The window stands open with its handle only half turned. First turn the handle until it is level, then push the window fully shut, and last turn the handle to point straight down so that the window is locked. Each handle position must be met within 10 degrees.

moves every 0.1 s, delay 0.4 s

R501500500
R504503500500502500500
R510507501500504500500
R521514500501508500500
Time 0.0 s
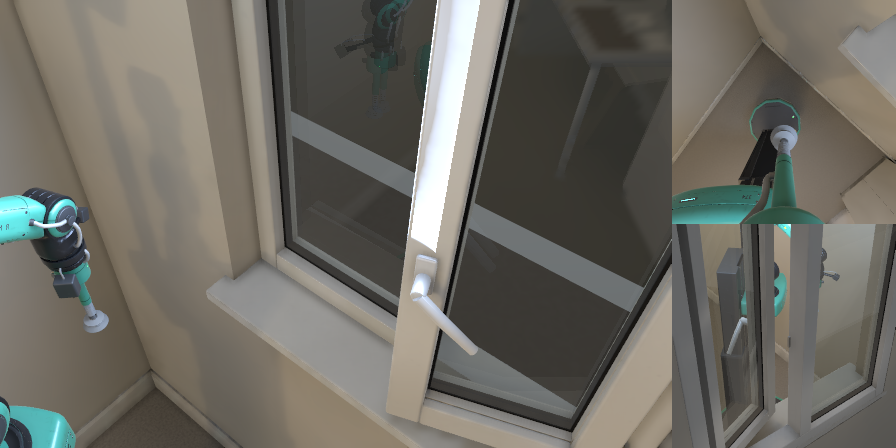C545 R395729418500600499599500510040e371622353

R533521500502512499500
R543526497503516498500
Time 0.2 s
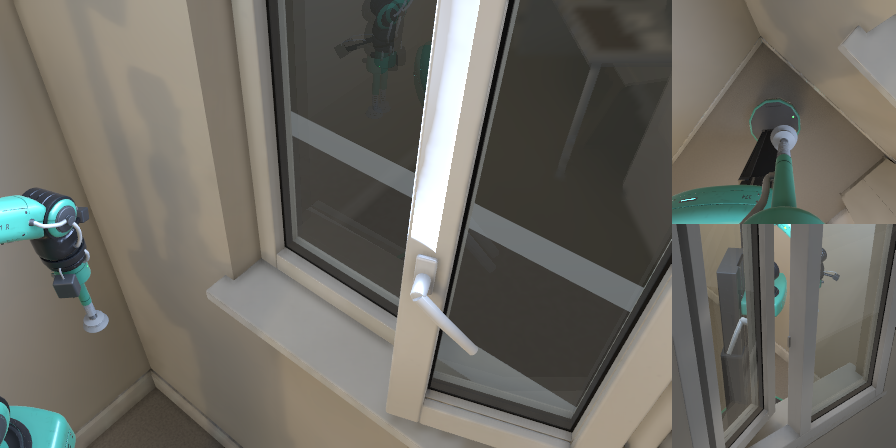C545 R395730418500600499600500510040e371622354

R549528495504518497500
R553526492506518495500
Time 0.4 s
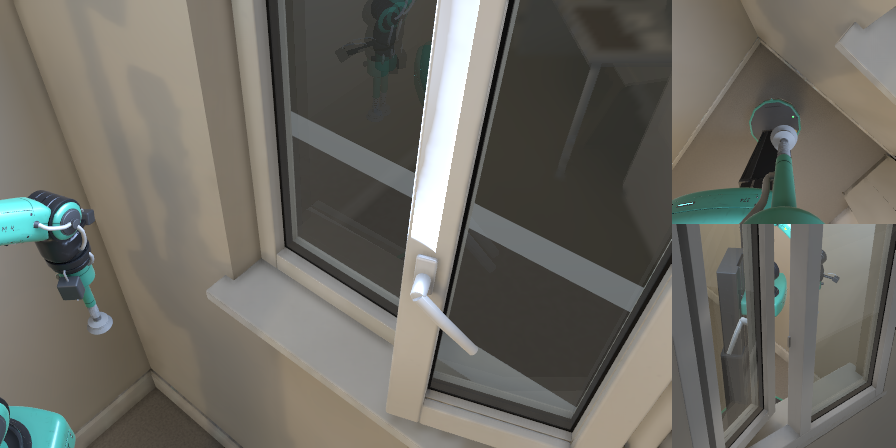C545 R398732418500600500600500505040e372622356

R554523489507518494500
R554519486508517492500
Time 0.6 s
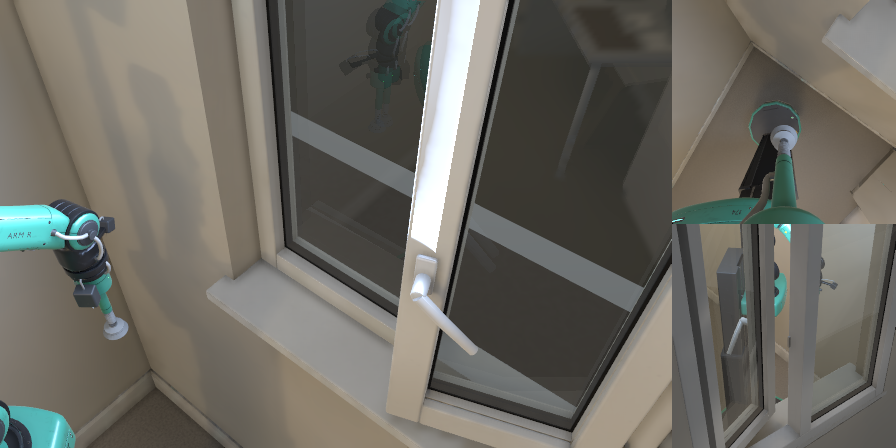C545 R409739417501600502600499490040e375622361

R555516484508517491500
R555512481507516489500
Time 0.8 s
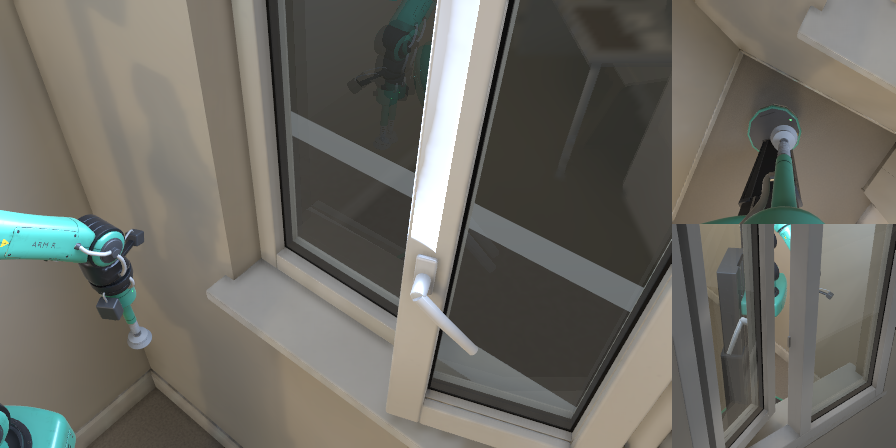C545 R417743416503600505598498480040e379623364

R555508479507516488500
R554504477507516488500
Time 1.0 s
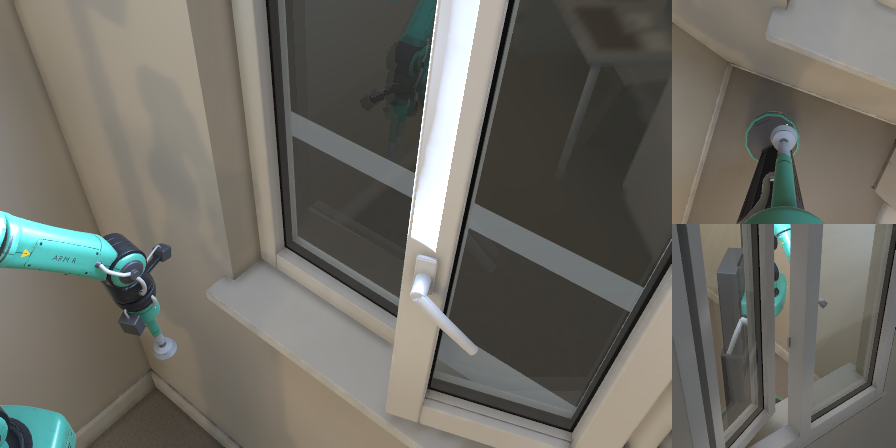C545 R428748413508599510595495468040e382624366

R553500474507515487500
R552496472507514486500
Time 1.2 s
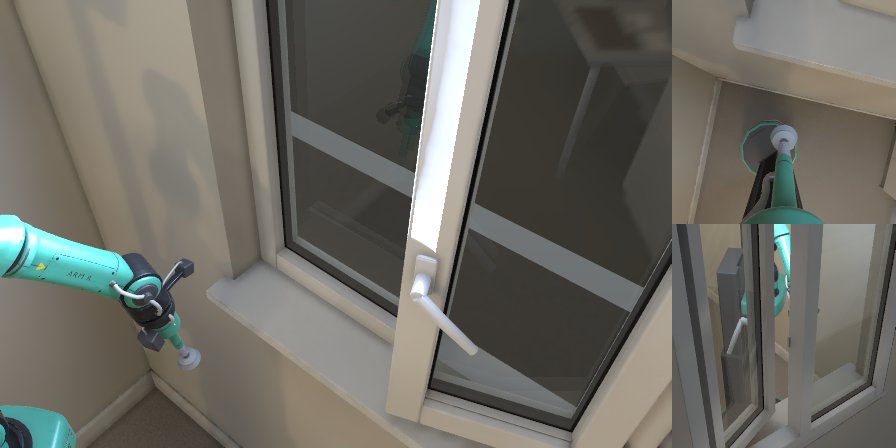C545 R442751409518597514588490454040e386625367

R551493469506514486500
R548491468505513486500
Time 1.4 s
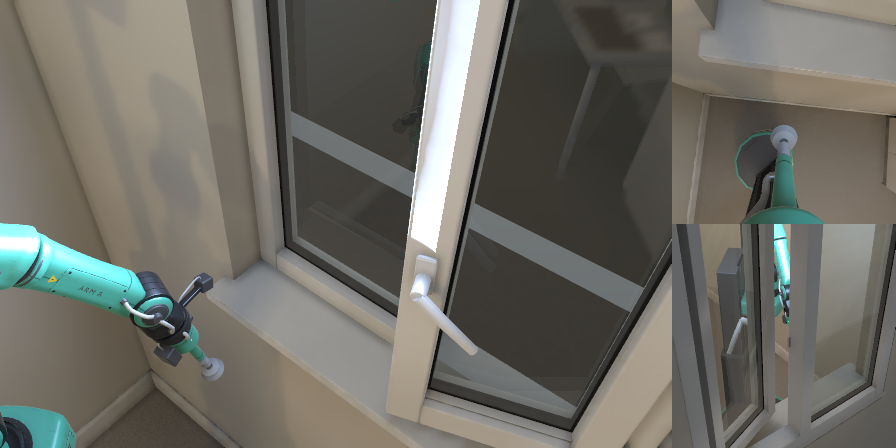C545 R450752405525595516584487446040e389626366

R544489468505512486500
R542486466504512486500
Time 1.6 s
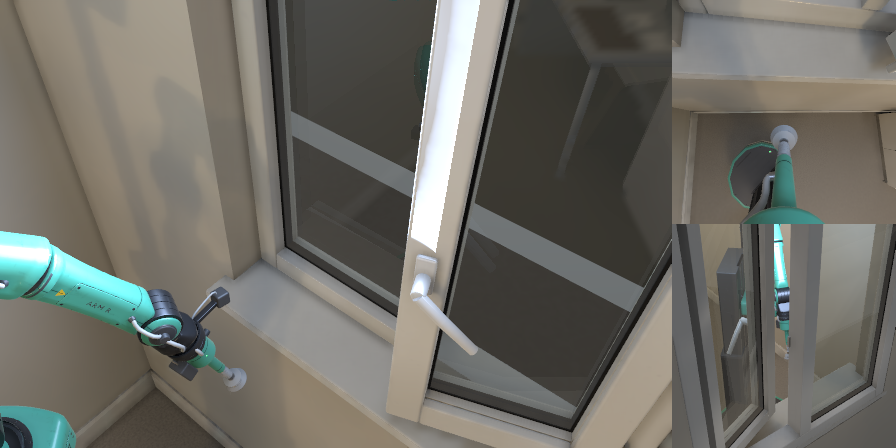C545 R464751398538591518574482436040e392627365

R541483462504512486500
R541480461504512485500
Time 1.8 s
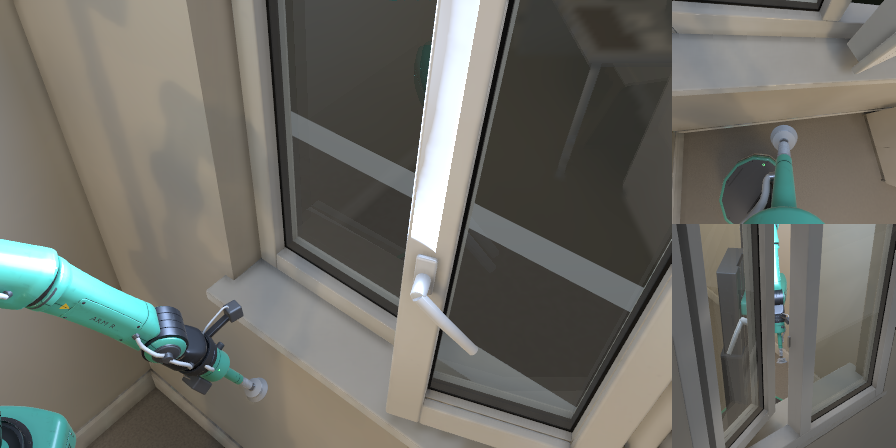C545 R473749393548586518566478428040e394627364

R540477462504511484500
R539473464504509483500
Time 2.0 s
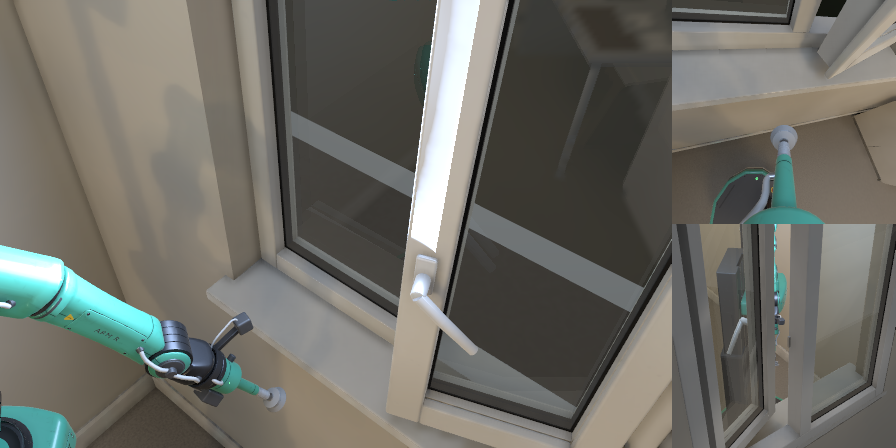C545 R482746386557580516558475422040e396628362

R538469469504506483500
R537465475505502482500
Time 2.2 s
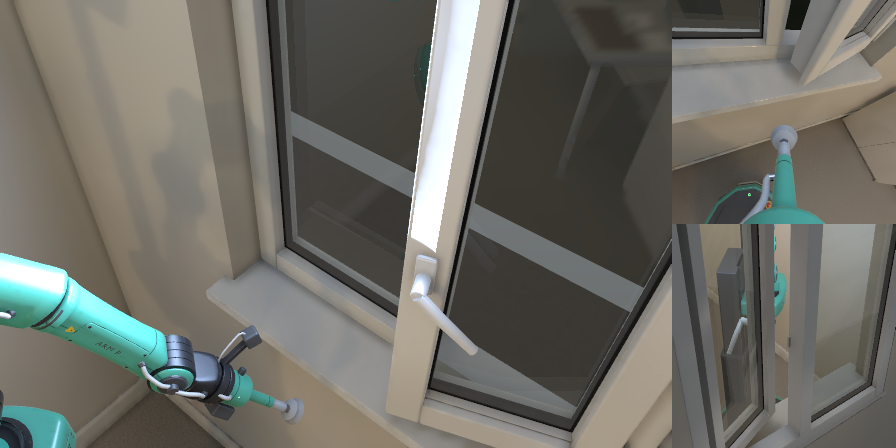C545 R490742378567573514548472417040e397628360

R534461483507498482500
R531460490509496483500
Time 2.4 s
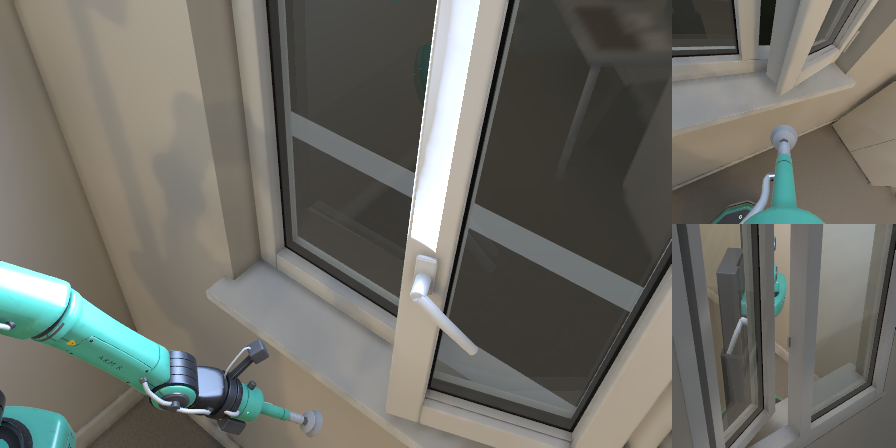C545 R499736371576564512540469414040e398629358

R527459496510493484500
R524458499512492486500
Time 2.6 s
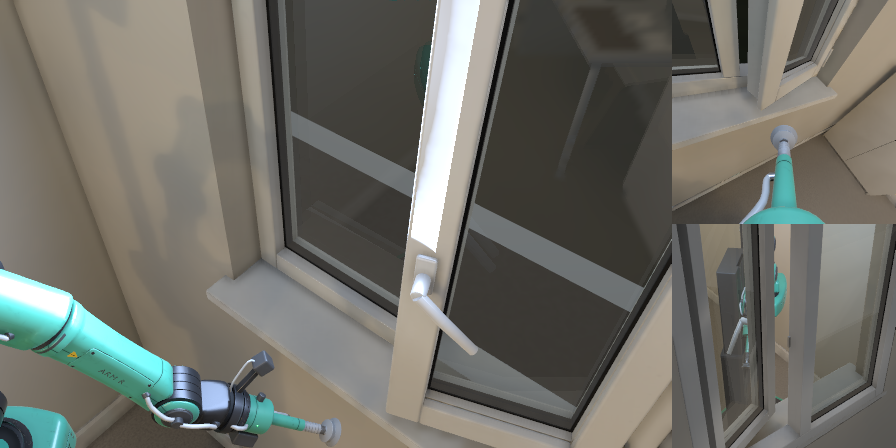C545 R505731367581557513536468412040e400629356

R522457500514492487500
R522456498515493489500
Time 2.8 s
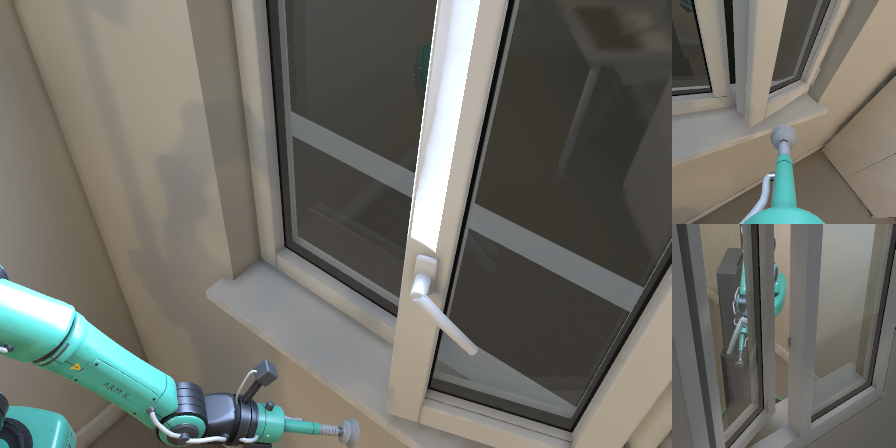C545 R513721364588543520535470411040e401630354

R524454495516494490500
R525453493516495490500
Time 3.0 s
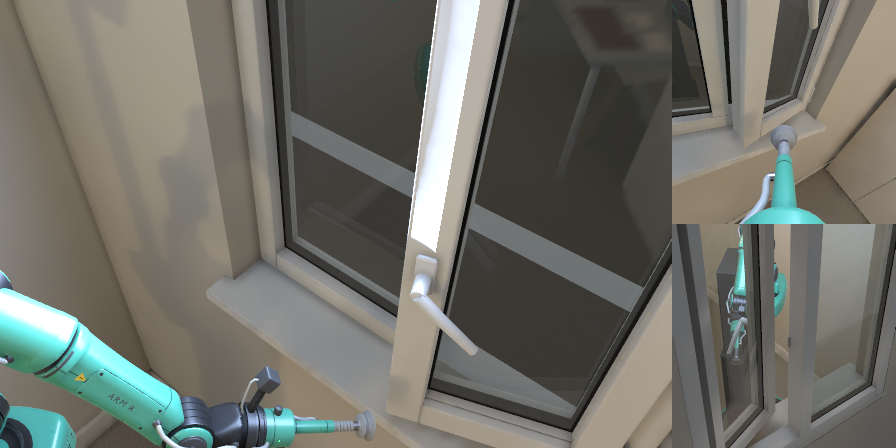C545 R516714364590535527537473411040e403630352

R525455492516497491500
R522461493514498493500
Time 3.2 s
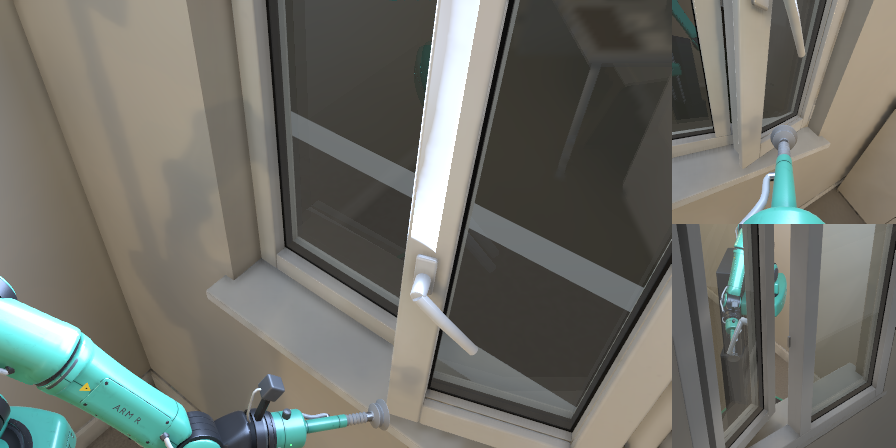C545 R521705363591524535540480410040e405631349

R516472496511499495500
R509483499507500497500
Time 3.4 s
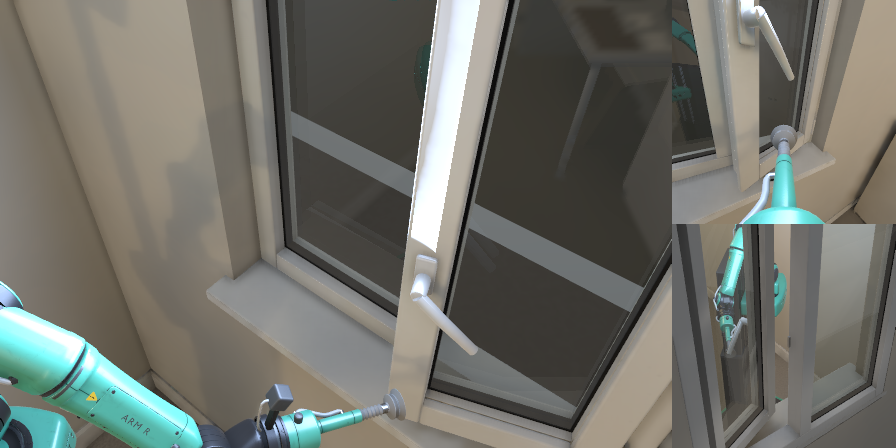C545 R527695362590514540542488410040e407632347

R504493501
hold
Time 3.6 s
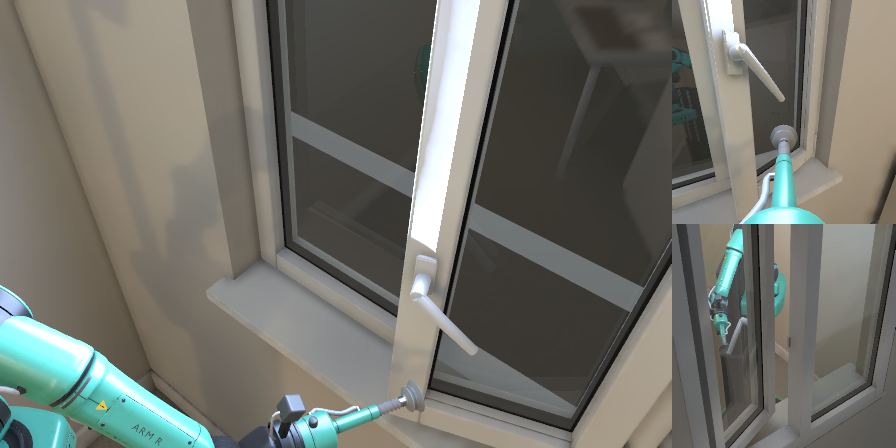C545 R532687360590505543543496410040e410633346

R499500501
hold
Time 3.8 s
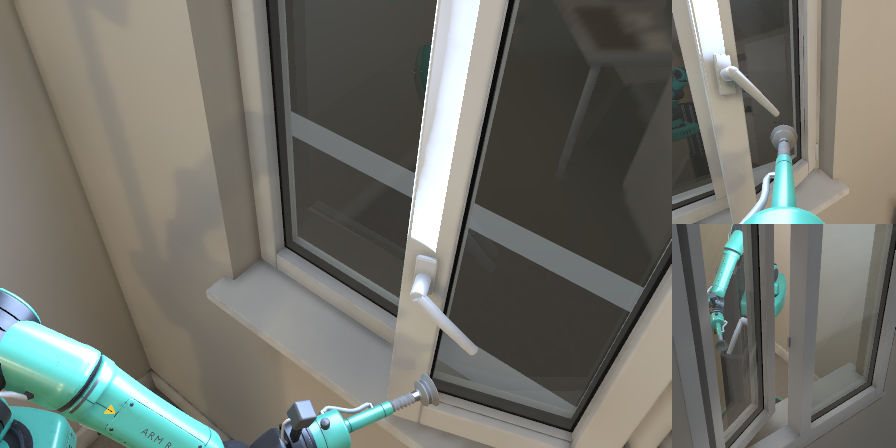C545 R534683359590501543543500410040e411634345

hold
hold
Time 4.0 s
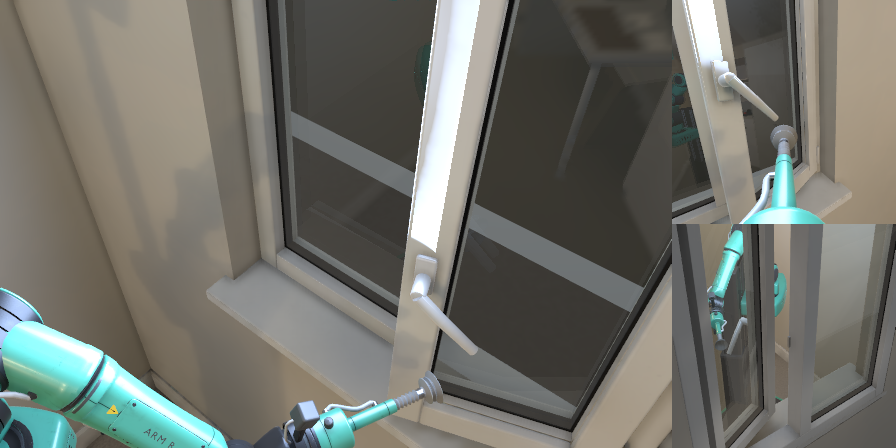C545 R534683359590500543543500410040e411634345

R498499503
hold
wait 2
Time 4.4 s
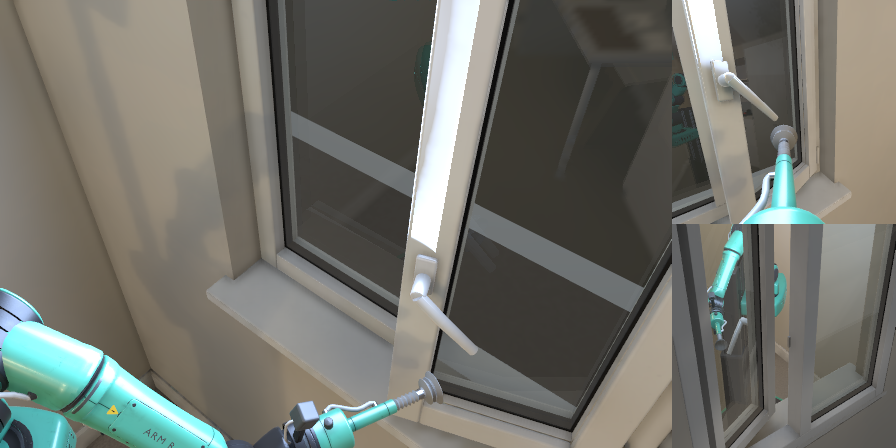C545 R534683359590500543543500410040e411634345

R500500504499498501500
R501500508498496502500
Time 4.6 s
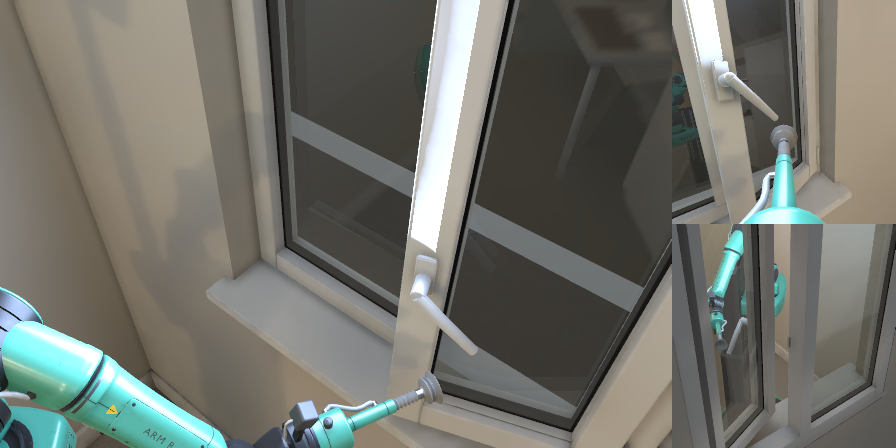C545 R534683360590500543543500410040e411634346

R503500513497492504500
R504501518497488506500
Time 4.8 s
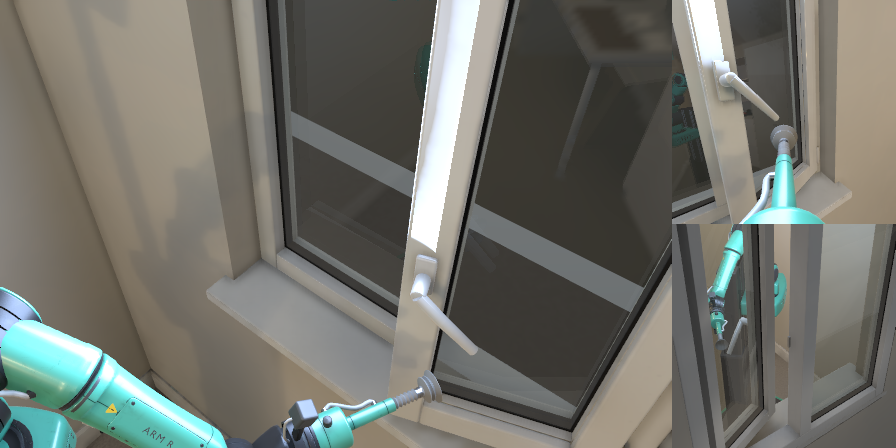C545 R534683360590500543543500410040e411634346

R505501519496486506500
R504502519496486505500
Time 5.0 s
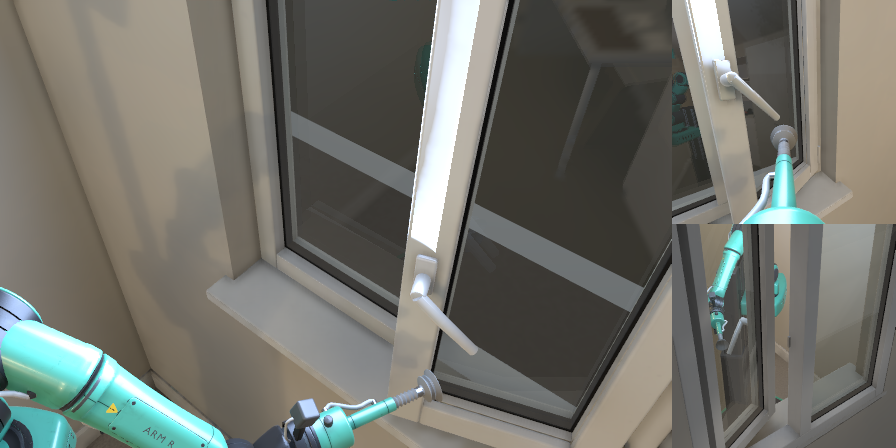C545 R534683361589502545545500411040e411634345

R503502517497488503500
R503501515499489502500
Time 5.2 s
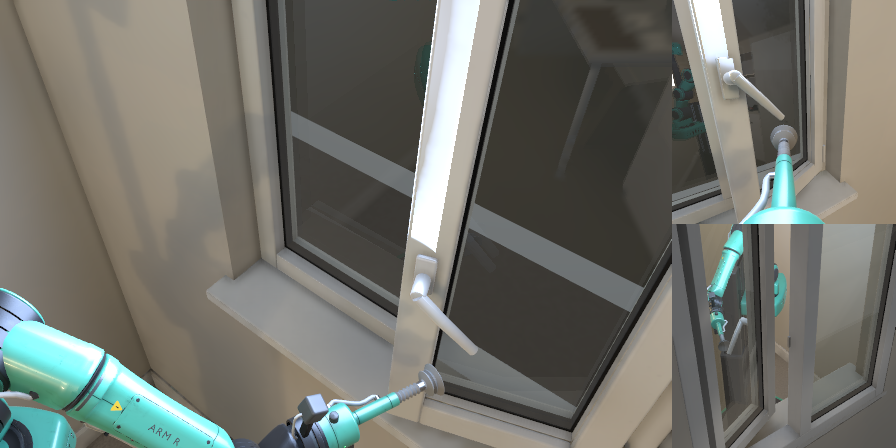C545 R535683364585506552552500415040e412635345

R503501514499489501500
R503501512499489501500
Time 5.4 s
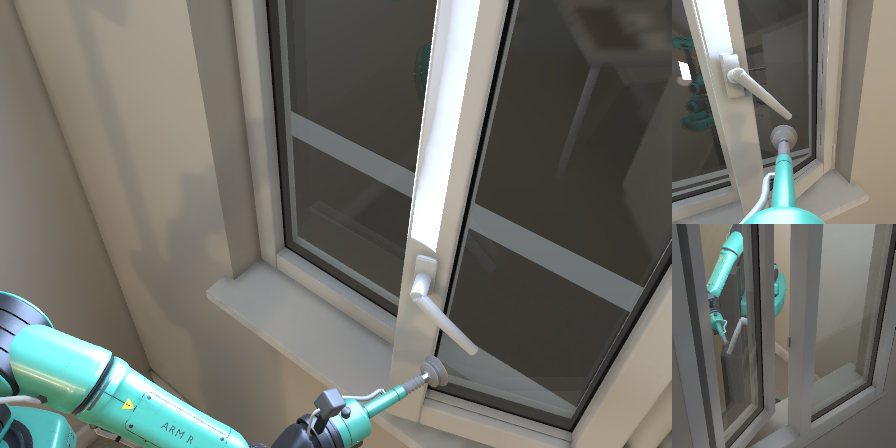C545 R537683368579511560561499421040e415637344

R502501511499489501500
R502501511500490500500
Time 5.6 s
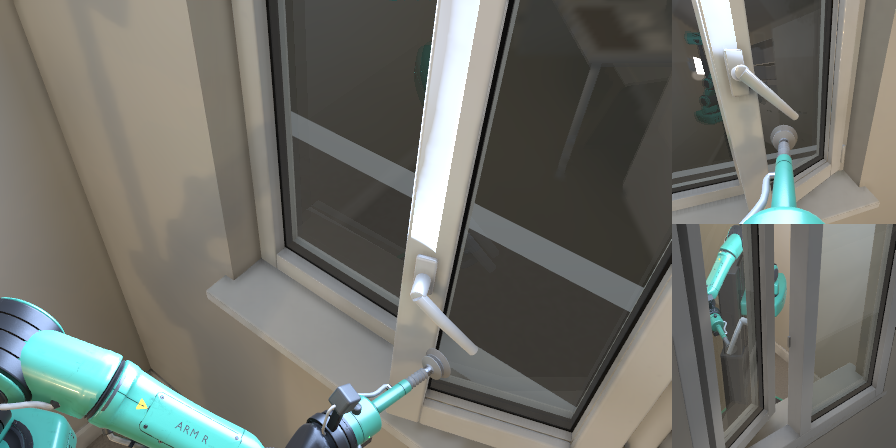C545 R537684371574513566567500426040e418638343

R503500511500490500500
R503501512500489500500
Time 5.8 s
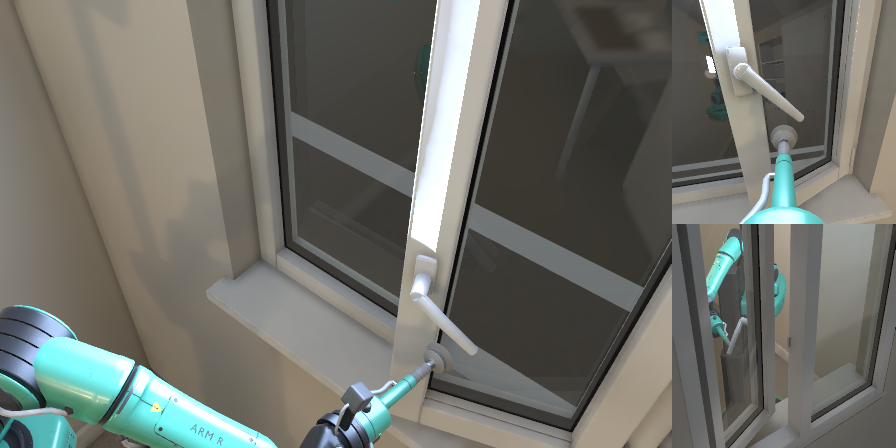C545 R538684374567514573574500433040e421641342

R502501511500489500500
R502501511500490500500
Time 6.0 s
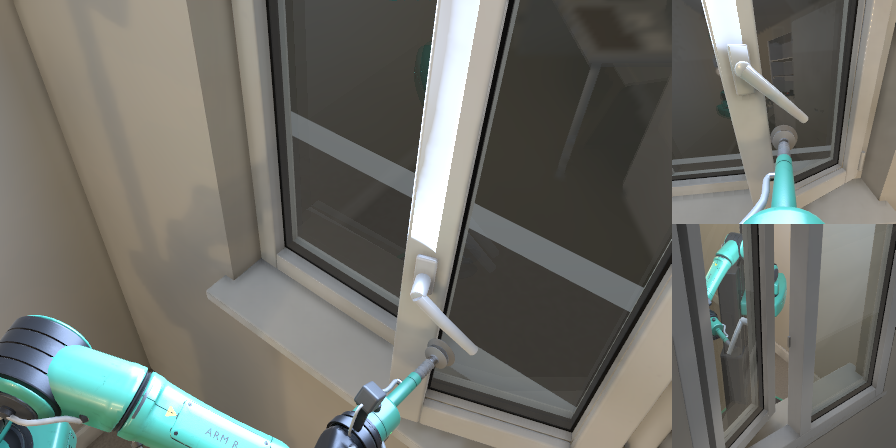C545 R539685375563514577577500437040e424644341

R503499510500491499500
R503498509500492499500
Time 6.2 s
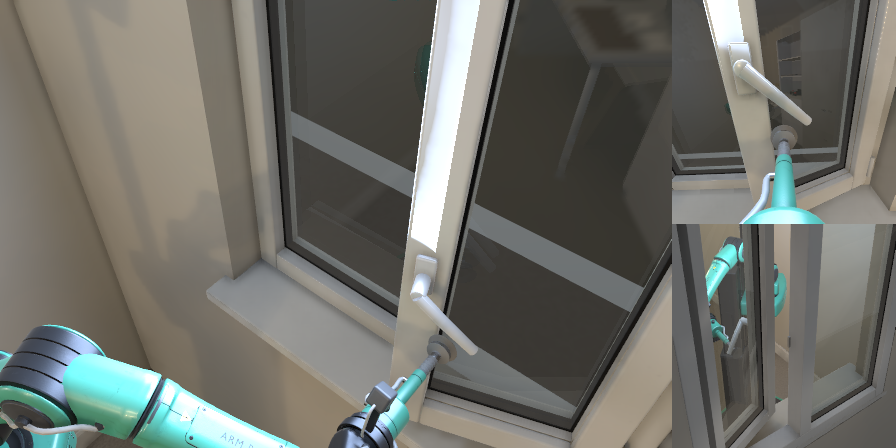C545 R540685378555515582583500445040e428648341

R504497507500492500500
R505496505500493500500
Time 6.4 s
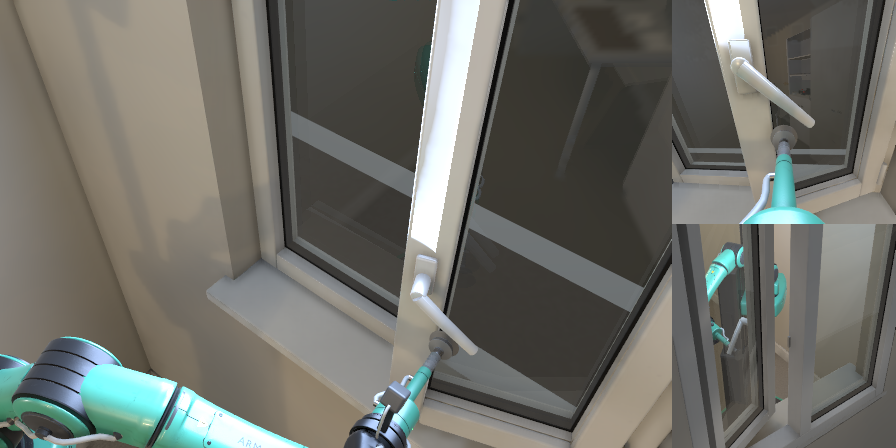C545 R541685380549515586587500451040e432652340

R507494503500495500500
R509489501500497500500
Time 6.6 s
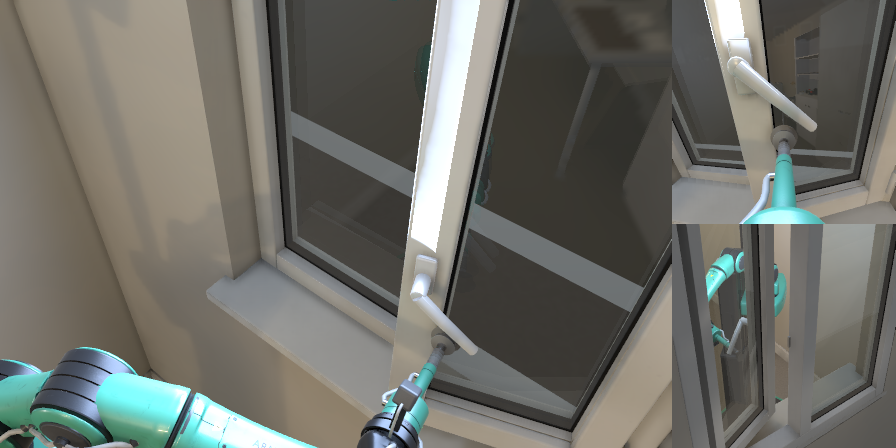C545 R542685381544515589590500456040e435656340

R509487499499500500500
R510486497498503500500
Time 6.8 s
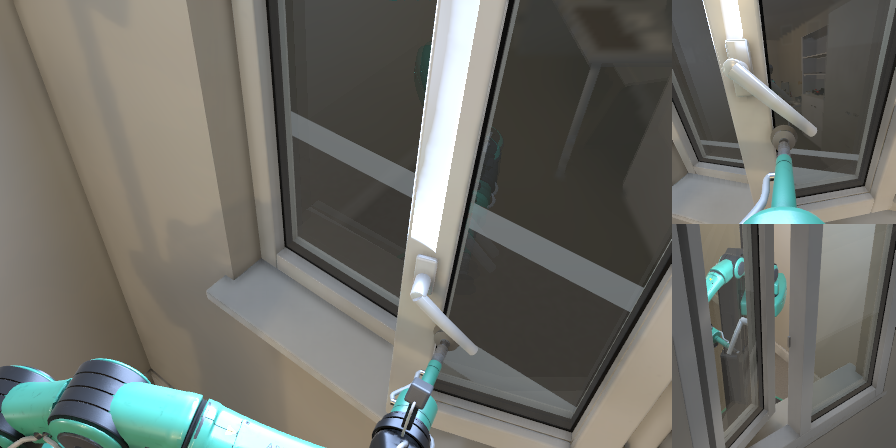C545 R543685382540515590591500459040e439662339

R511483496498506500500
R513479494499509500500
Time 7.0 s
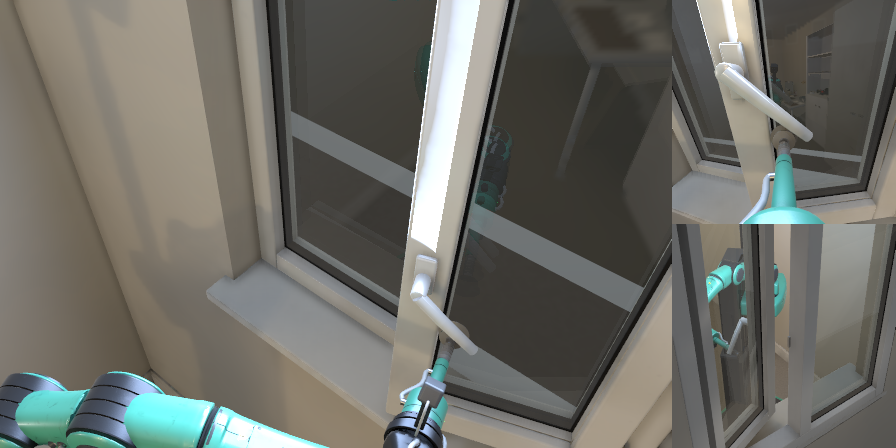C545 R545683382538515591592500462040e442668338

R517469492501510499500
R517462492503508497500
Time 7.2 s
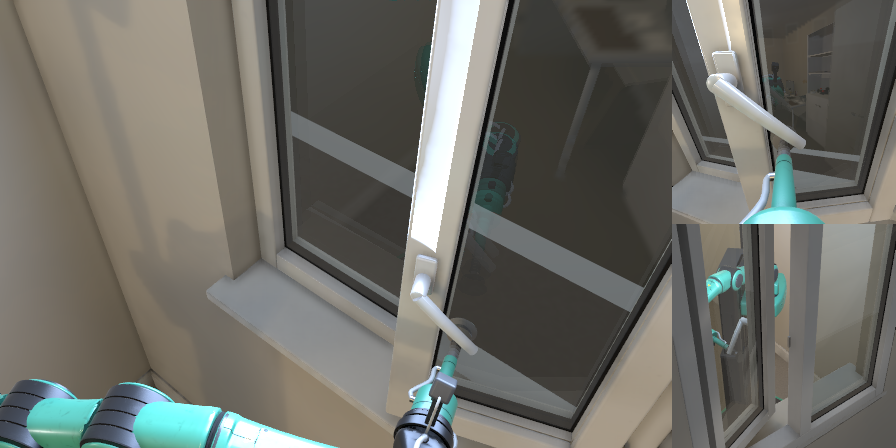C545 R548681381539517590592500460040e443671338

R514458494504506495500
R510456494504505495500
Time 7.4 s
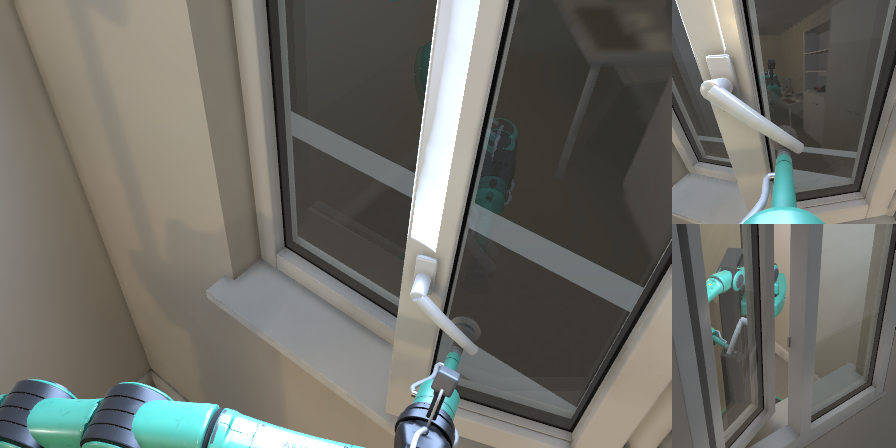C545 R549680381543518588590501456040e442669339

R505454496505504494500
R500454497505503494500
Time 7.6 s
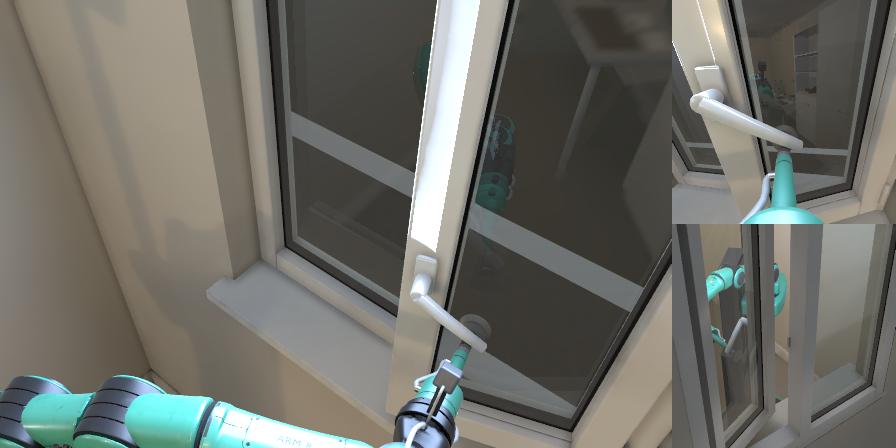C545 R553676380549515586587502450040e442668339

R497456498504501494500
R494459499503500495500
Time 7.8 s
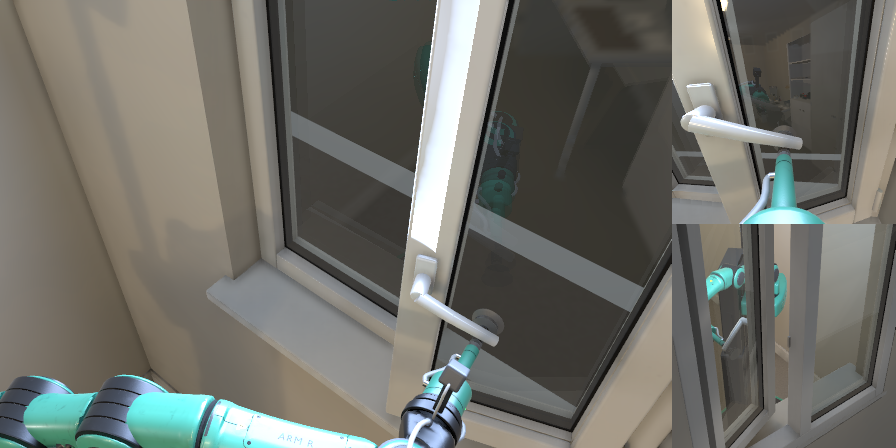C545 R556669379553510584584502446040e442668339

R493467499
hold
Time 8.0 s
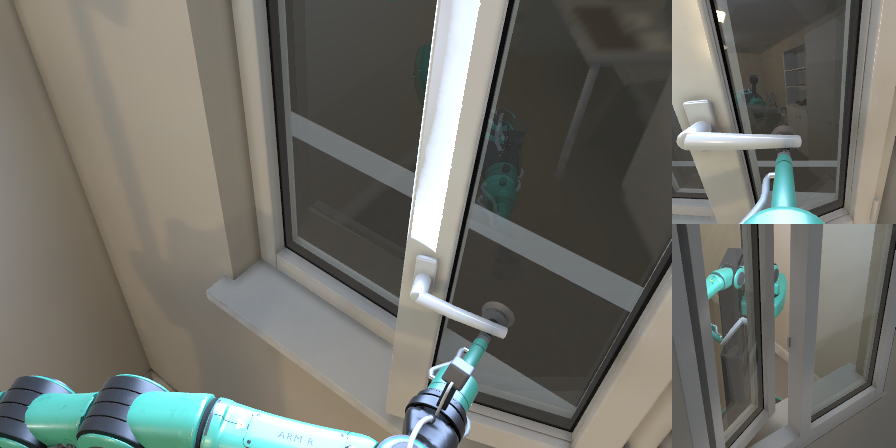C545 R557666378555505583583502445040e441667339

R491476500498500498500
hold
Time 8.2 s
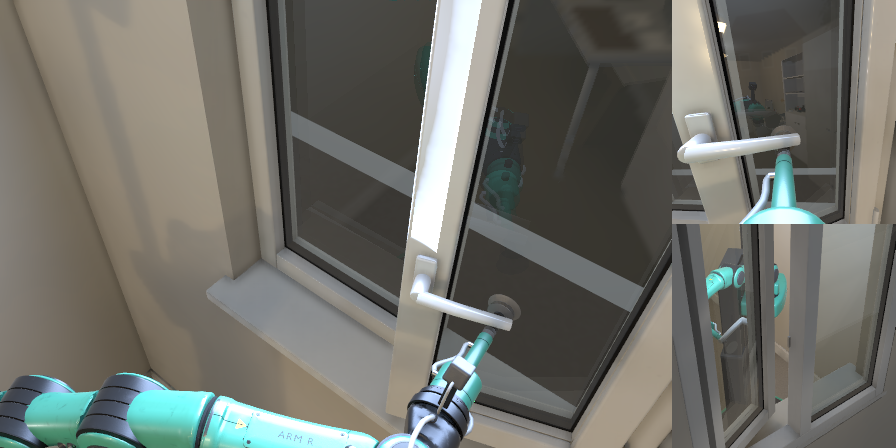C545 R558662378556500583583502444040e442667339

hold
R490484501498499499500
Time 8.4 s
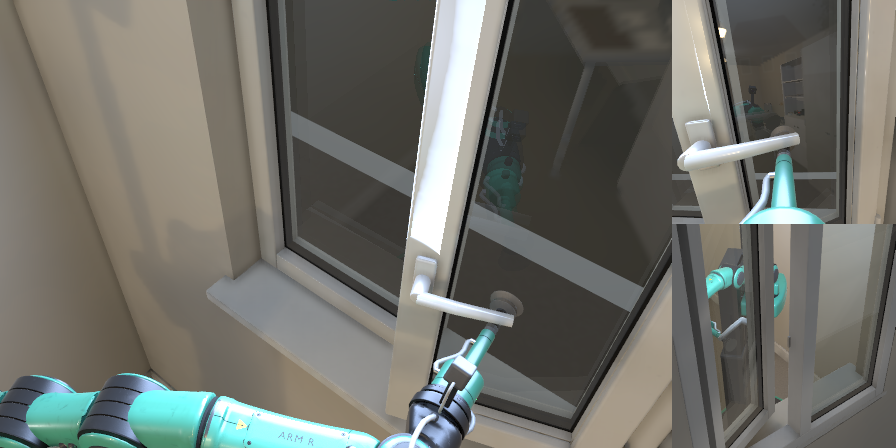C545 R558661378556500583583502444040e442668339

R489492501498498499500
R488508502497496499500
